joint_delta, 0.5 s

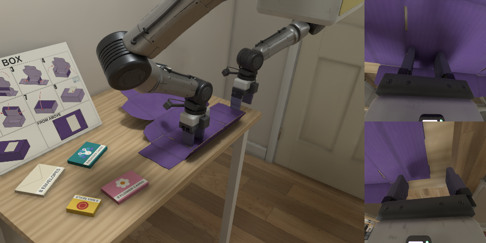R joints 15 46 -76 113 27 -68 72, 233 -185 838, 0 9 -100, -2 -100 -9, 85. L joints 44 28 -112 103 34 -65 95, 255 104 814, 0 0 -100, -3 -100 0, 45. Torso joints 707. Base. Camera -238 873 1408, 50 -71 -51, -80 -60 5

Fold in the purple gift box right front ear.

R415514467557383493574500 L498498499492499507497501 B500500500
